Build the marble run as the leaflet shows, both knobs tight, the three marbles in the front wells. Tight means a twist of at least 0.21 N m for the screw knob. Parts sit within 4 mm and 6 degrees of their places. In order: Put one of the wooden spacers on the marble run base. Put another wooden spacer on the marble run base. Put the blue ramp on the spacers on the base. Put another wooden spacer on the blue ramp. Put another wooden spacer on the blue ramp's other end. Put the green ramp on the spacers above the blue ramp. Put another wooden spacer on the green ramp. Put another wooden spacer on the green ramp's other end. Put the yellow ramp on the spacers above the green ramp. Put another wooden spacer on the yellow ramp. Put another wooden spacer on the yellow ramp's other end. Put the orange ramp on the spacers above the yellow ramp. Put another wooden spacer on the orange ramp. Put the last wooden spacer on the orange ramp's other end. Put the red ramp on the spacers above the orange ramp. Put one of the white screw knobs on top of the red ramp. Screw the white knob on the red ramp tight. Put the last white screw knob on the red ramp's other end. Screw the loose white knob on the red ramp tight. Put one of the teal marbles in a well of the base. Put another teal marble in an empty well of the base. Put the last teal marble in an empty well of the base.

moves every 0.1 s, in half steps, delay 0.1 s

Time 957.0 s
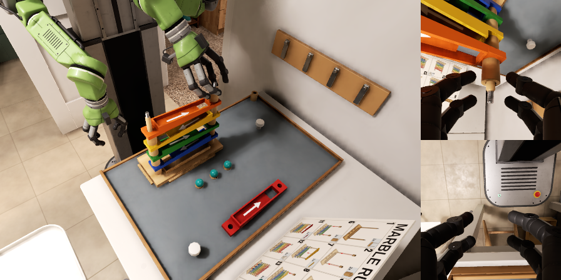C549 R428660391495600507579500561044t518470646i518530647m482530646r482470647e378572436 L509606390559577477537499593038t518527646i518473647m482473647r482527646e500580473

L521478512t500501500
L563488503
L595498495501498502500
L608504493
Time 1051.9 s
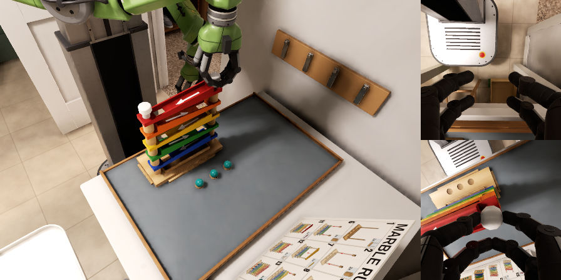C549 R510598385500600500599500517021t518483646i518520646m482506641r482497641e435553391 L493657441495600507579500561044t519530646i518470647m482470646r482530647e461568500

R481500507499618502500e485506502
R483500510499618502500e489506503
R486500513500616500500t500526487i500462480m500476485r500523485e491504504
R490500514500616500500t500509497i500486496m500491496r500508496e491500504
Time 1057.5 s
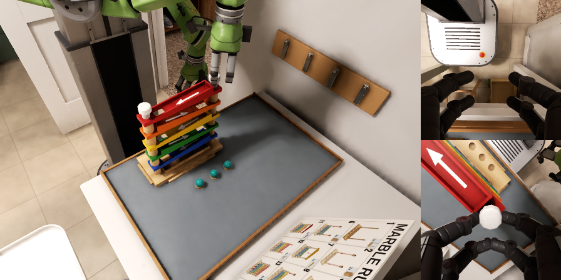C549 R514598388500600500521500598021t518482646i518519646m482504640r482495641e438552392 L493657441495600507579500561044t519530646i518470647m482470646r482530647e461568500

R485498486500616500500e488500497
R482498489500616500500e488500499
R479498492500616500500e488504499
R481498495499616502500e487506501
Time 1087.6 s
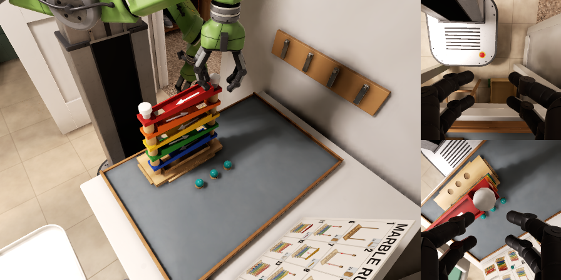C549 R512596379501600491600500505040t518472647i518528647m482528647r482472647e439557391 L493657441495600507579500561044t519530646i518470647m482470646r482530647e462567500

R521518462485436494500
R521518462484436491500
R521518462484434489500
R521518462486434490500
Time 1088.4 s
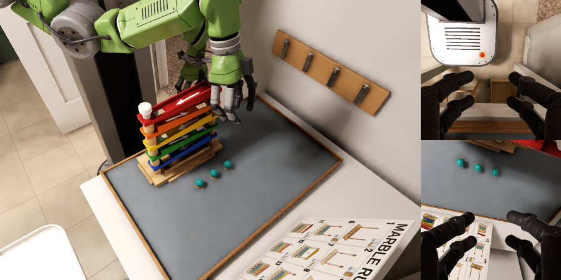C549 R523604362528595484552499585040t518472647i518528647m482528647r482472647e434572388 L493657441495600507579500561044t519530646i518470647m482470646r482530647e462567500

R467550453493436481500
R450562457495438480500
R437572464497440481500
R441578475500440479500
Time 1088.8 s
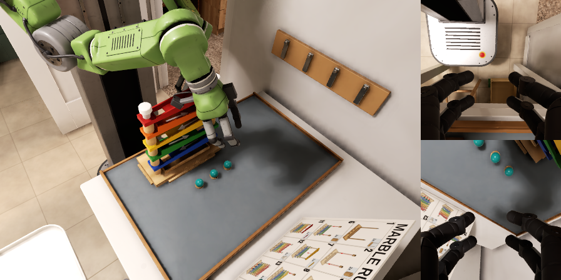C549 R517615353545589497507499600040t518472647i518528647m482528647r482472647e422580387 L493657441495600507579500561044t519530646i518470647m482470646r482530647e462567500

R452578487502438480500
R458580494505436481500
R462582496507438483500
R465582490506452487500
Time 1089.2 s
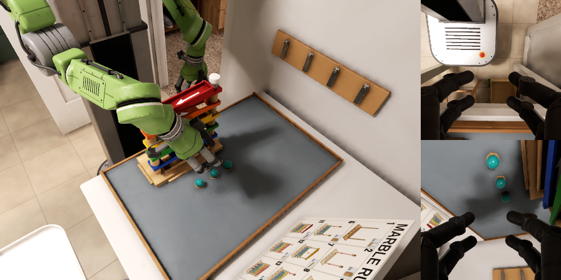C549 R506632350554581523462499593040t518472647i518528647m482528647r482472647e416585387 L493657441495600507579500561044t519530646i518470647m482470646r482530647e462567500

R470580489502468492500
R484566498501482496500
R502548507
R506524508
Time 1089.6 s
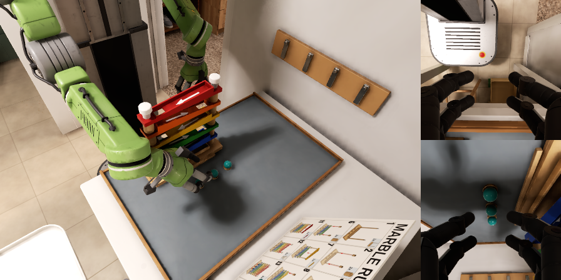C549 R500649349551576540439499579040t518472647i518528647m482528647r482472647e419586382 L493657441495600507579500561044t519530646i518470647m482470646r482530647e462567500

R501508504498500501500
L499500502
hold
R501500502
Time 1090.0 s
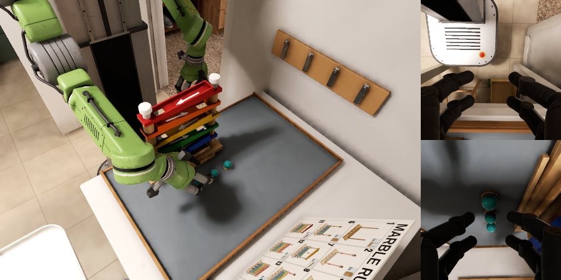C549 R501652350551577540438500579040t518472647i518528647m482528647r482472647e420586381 L493657441495600507579500561044t519530646i518470647m482470646r482530647e462567500

R510514507
R517528513
R513534512
R507532506
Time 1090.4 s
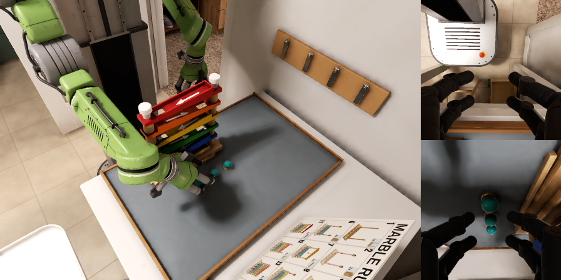C549 R503655351550577540438500579040t518472647i518528647m482528647r482472647e421587381 L493657441495600507579500561044t519530646i518470647m482470646r482530647e461567500

R501520502
hold
hold
Rt500504500i500497500m500497500r500503500
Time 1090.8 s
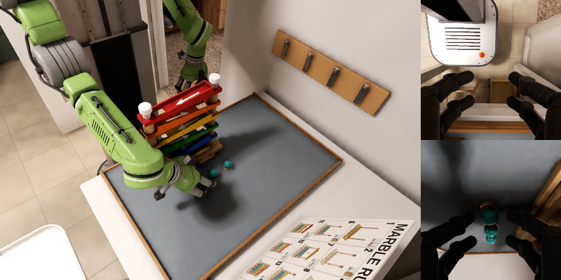C549 R504660352550577540438500579040t518472647i518528647m482528647r482472647e422587380 L493657441495600507579500561044t519530646i518470647m482470646r482530647e461567500

Rt500509500i500491500m500491500r500509500
R500500500t500513500i500488500m500488500r500512500
Rt500511500i500488500m500488500r500512500
Rt500503498i500496498m500496498r500504498
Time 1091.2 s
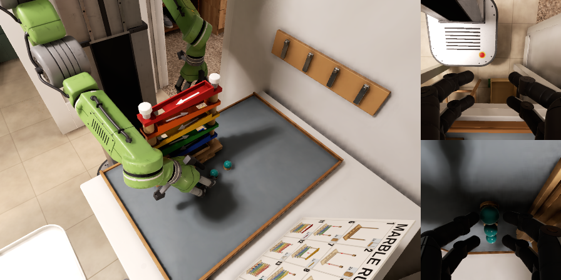C549 R504660352551577540439500579025t518480647i518521647m482521647r482479647e422587380 L493657441495600507579500561044t519530646i518470647m482470646r482530647e461567500

Rt500505497i500492497m500494497r500506497
Rt500509495i500487494m500490495r500509495
hold
Rt501512496i500486495m500492497r500508497
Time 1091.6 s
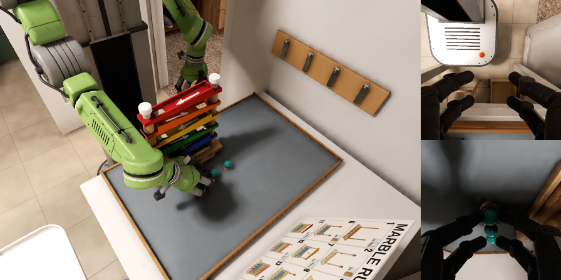C549 R504660352551577540439500579020t518482646i518518646m482512644r482488644e422587380 L493657441495600507579500561044t519530646i518470647m482470646r482530647e461567500

hold
hold
Rt500511496
hold
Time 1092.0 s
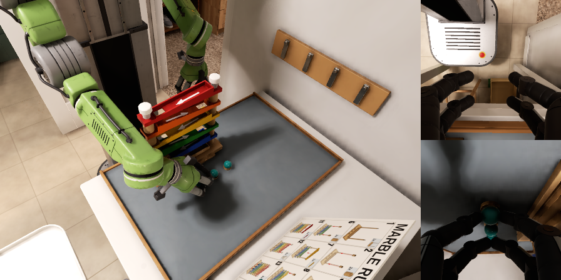C549 R504660352551577540438500579020t519483646i518518646m482506642r482493642e422587380 L493657441495600507579500561044t519530646i518470647m482470646r482530647e461567500

R498496501
R498474501
R500448500
R498424499500506500500
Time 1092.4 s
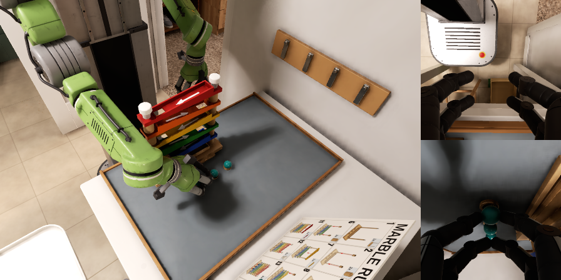C549 R504658352551577540439500579020t518483646i518518646m482506642r482493642e421587381 L493657441495600507579500561044t519530646i518470647m482470646r482530647e461567500

R498408501500512500500
R497396503501518498500
R497390503501522498500
R495390503502524501500e479496523 Le500498500
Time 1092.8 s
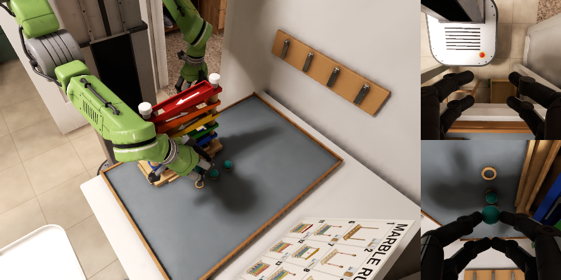C549 R504639352554577535446501584020t518483646i518518646m482506642r482493642e416585386 L493657441495600507579500561044t519530646i518470647m482470646r482530647e461567500

R495390503502524501500
R496390505502526501500
R495390511502528501500
R488398530501532498500
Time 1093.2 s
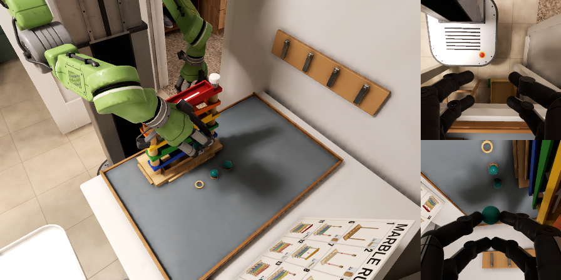C549 R503615352559577524463500593020t518483646i518518646m482506642r482493642e412584390 L493657441495600507579500561044t519530646i518470647m482470646r482530647e461567500

R478408548501538498500
R469430572502542499500
R464452590502542499500
R461476601501540498500
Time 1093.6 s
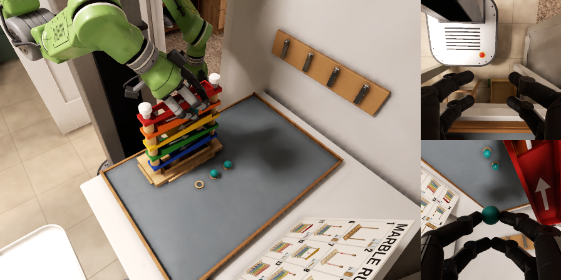C549 R499595362564576506490500599020t518483646i518518646m482506642r482493642e402580399 L493657441495600507579500561044t519530646i518470647m482470646r482530647e461567500

R459494601500540500500
R461514593502540501500
R468530585502540499500
R476554572501542498500
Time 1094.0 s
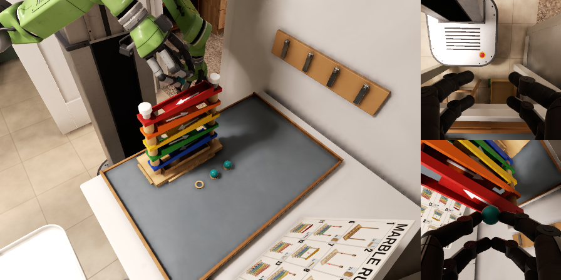C549 R490593383563576486521500598020t518483646i518518646m482506642r482493642e380576395 L493657442495600507579500561044t519530646i518470647m482470646r482530647e461567500

R483576560500544500500
R491594541500540500500i501486494
R497604524502536501500i501486494
R501608511502534501500i501486495
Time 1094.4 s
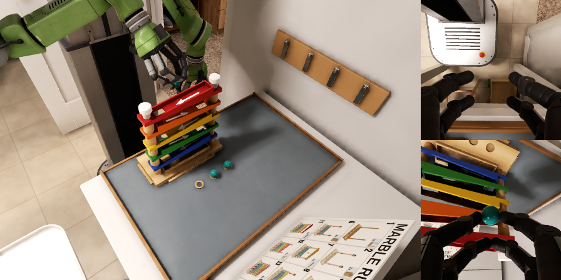C549 R485609395556576467550501587019t518483646i518518646m482506642r482493642e384577380 L493657441495600507579500561044t519530646i518470647m482470646r482530647e462567500

R503610505502532501500i501486495
R503608503502530501500i501486495
R504606501502530501500i501486495
R508594494504524501500i502486495
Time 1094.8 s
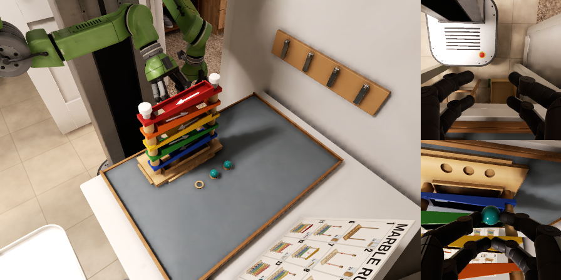C549 R486632396547576454570500572020t518483646i518518646m482506642r482493642e393582382 L493657442495600507579500561044t519530646i518470647m482470646r482530647e462567500

R515576483502516501500i502486495
R521556477502508501500i502486495
R522540473i502486495
R514522479i502486495
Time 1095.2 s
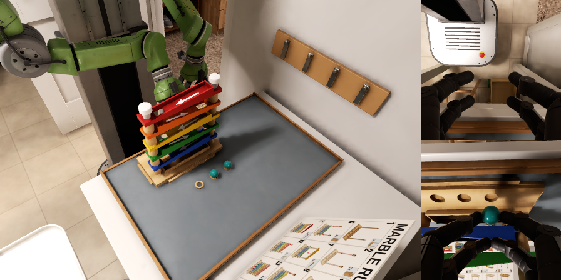C549 R489650393540576449579500562020t518483646i518518646m482506642r482493642e399585387 L493657442495600507579500561044t519530646i518470647m482470646r482530647e462567500

R505506491i502486495
Ri502486495
Ri502486495
R500500500i502486495e504490501 Le503492497
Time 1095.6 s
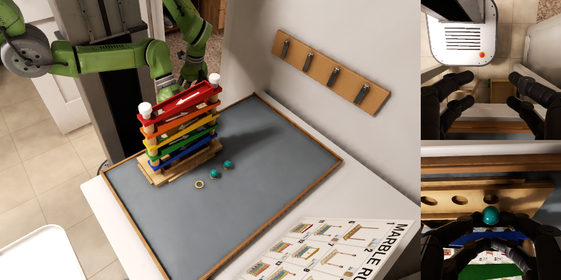C549 R491653391540577449579500562019t518483646i518518646m482506642r482493642e399586388 L493657441495600507579500561044t519530646i518470647m482470646r482530647e461567500

R502508501i502486495
R502516501i502486495
R500520500i502486495
R502518501t500509497i502487496r500502500
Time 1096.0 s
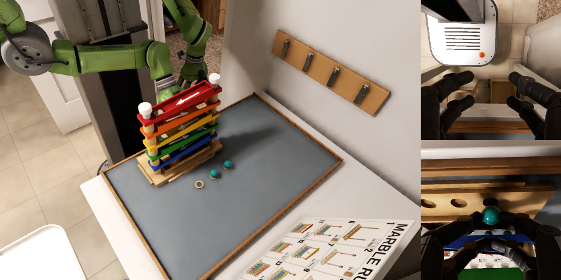C549 R491655391540576449579500562019t518483646i518518646m482506642r482493642e400585389 L493657442495600507579500561044t519530646i518470647m482470646r482530647e462566499

R500512500t500504499i501494499m500499500r500501500
Rt500499500i500501500m500501500r500500499
R500500500r500499500
Rt500498500i500501500m500502500r500498500
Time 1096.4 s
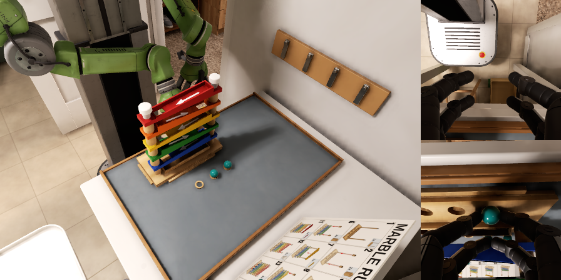C549 R491657391540576449579500562021t518482647i518519646m482507643r482493642e401585389 L493657441495600507579500561044t519530646i518470647m482470646r482530647e462566499

Ri500502499m500502500r500497500
Rt500496499i500504499m500504500r500496500
Rt500496500i500505500m500511502r500490502
Ri500503501m500512503r500489503
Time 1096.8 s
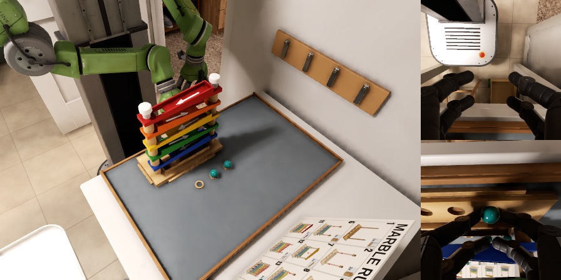C549 R491657391540577450579500562026t518479647i518521646m482509642r482490642e401585389 L493657441495600507579500561044t519530646i518470647m482470646r482530647e462566499

Ri500501501m500511503r500490503
Rm500507502r500493502
Rr500496502
Rm500502501
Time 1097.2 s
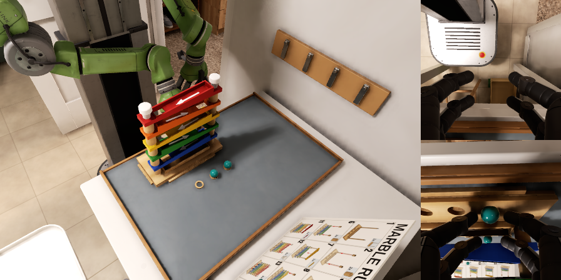C549 R491657391540577450579500562032t518476647i518524647m482522646r482479645e401585389 L493657442495600507579500561044t519530646i518470647m482470646r482530647e462566499

hold
hold
R491482510 L517496482i500501500r500499500
R476466518502500501500t500497500i500502500m500503500r500497500e495494495 L537492463498500499500t500495499i500508498m500507499r500492498e492536460
R449470511509500507500t500494500i500506500m500506500r500494500e465486478 L555486443497500497500t500498500i500502500m500502500r500498500e501544444
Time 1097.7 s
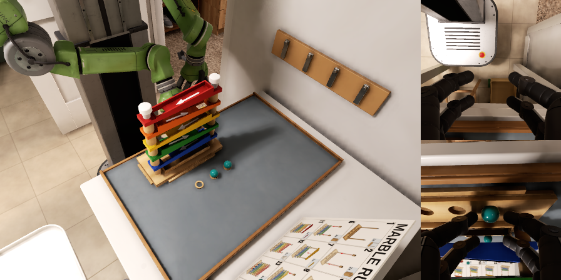C549 R491656392540576450579500562032t518476647i518524647m482524646r482476647e400585389 L494657440495600507579500561044t519530646i518470647m482470646r482530647e461567498

R424486497517500513500r500494500e443480467 L567484432497500497500t500495500i500507499m500507499r500493499e519542433
R408500489524500519500e431476466 L573482425497500497500t500501501i500497501m500498501r500502501e531540426
R401508483527502522500 L575482423497500497500m500498501
R399510482527502522500 L577482424495500495500
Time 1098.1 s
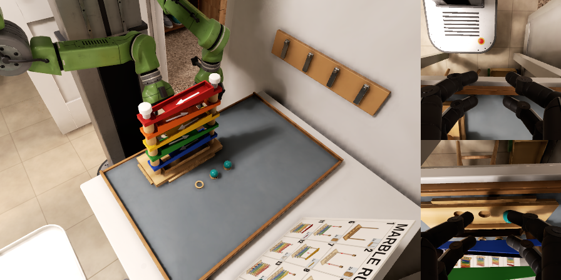C549 R476652393533585459578500562043t518470647i518529647m482529647r482471647e389581382 L508654426497600504579500561034t519526646i518476646m482475646r482525646e464576483

R399512482527500522500 L577482424495500495500
R401512483527500522500 L573482423493504494500
R401512483525500522500e416474539 L570484422490512493500e529508464
R399512482525500522500 L555488430486520490500
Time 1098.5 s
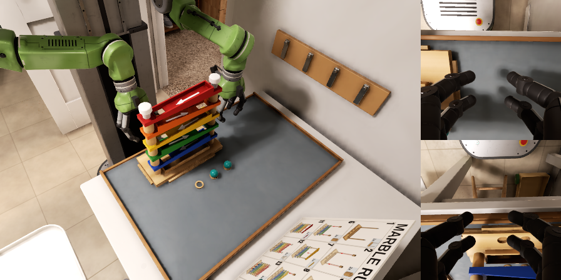C549 R453655389518596477579500562044t518470647i518530647m482530647r482470647e371573381 L525650410500600500580500560040t519528647i518472647m482472647r482527647e475582468

R400510485526500520500 L538494440484526489500
R410508487524500519500 L524496453482528491500
R422508489520500518500 L514500464482528491500
R434508490517500515500 L511502468481528493500
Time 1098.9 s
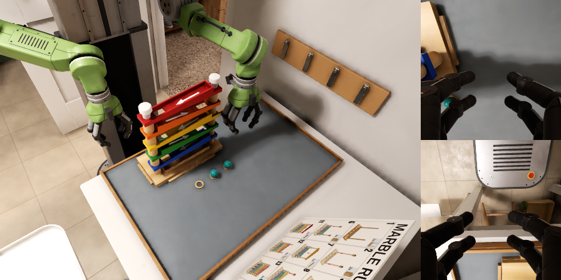C549 R432657386504600496579500562044t518470647i518530647m482530647r482470647e359568404 L534648395506599488589500545040t519528647i518472647m482472647r482527647e481583461

R446508491513500512500 L509502467481530493500
R467504493510500509500 L509502467479532494500
R487502494 L507504467479532494500
Re502516509 L505504468478532496500
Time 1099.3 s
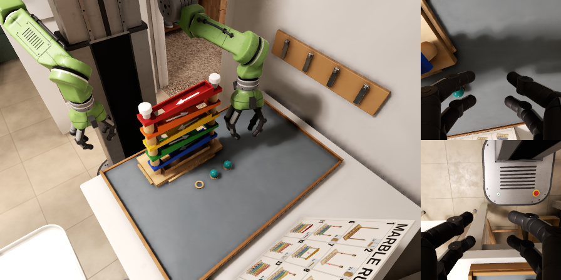C549 R420658385495600507579499562044t518470647i518530647m482530647r482470647e370567428 L536649388506596473597500524040t519528647i518472647m482472647r482527647e481584461

Re495516505 L500504469480532498500
Re495512505 L502504469480532498500
Re496510505 L504504472479532500500
Re496510505 L506504472479532502500
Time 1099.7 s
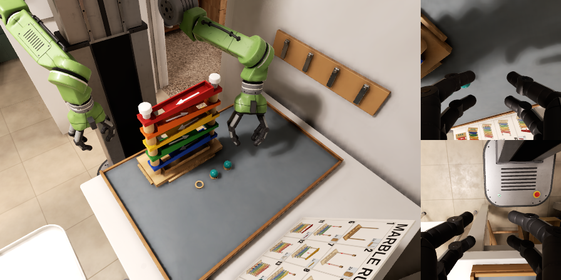C549 R420659385495600507579500562044t518470647i518530647m482530647r482470647e371568429 L537650380500591458600500500040t519528647i518472647m482472647r482527647e481586459

Re496510505 L504504472479532502500
Re498510506 L500502471481532503500
Re498510506 L491500473480532505500
Re498510506 L470494479482526505500
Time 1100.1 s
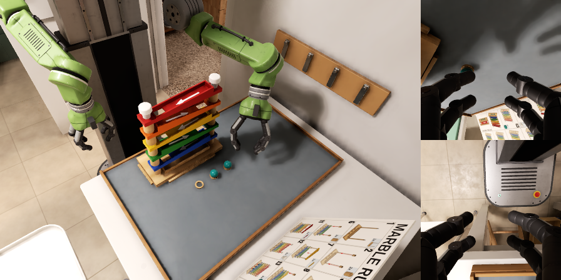C549 R420659385495600507579500562044t518470647i518530647m482530647r482470647e371568429 L537650374486583446597500476040t519528647i518472647m482472647r482527647e486587455

Re498512506 L443488490486516504500
Re498512506 L438498493493508504500
Re498510506 L454516487
Re498510506 L477522487
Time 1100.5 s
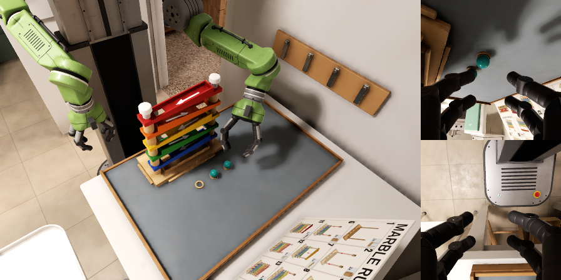C549 R420659384494600507579500562044t518470647i518530647m482530647r482470647e371568429 L527649370476577441593500463040t519528647i518472647m482472647r482527647e484587456

Re498510506
Re498510506 L501504498
Re498510506
Re498510506
